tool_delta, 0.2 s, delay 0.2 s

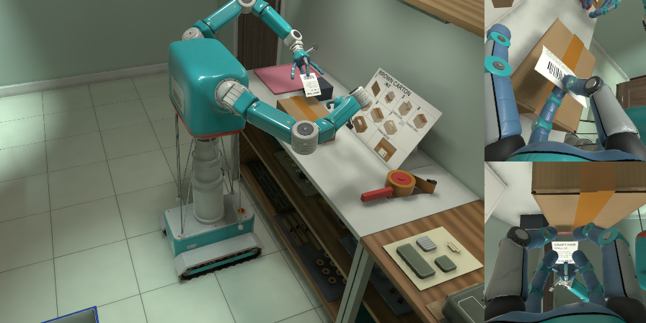R 408 929 1554, -23 67 70, -82 -52 24, 29, tips 0 -21 123, 21 0 123, 0 21 123, -21 0 123. L 323 896 1812, 29 47 -84, 14 -88 -45, 0, tips 0 4 123, 76 0 122, 0 -4 122, -75 0 122. Base. Camera 1112, 1 61 79, 100 -2 0

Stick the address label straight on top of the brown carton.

R500500500500500500501t500500500i500500500m500500500r500500500 L500508523501500500500t500487491i500500500m500516490r500500500 B500500500
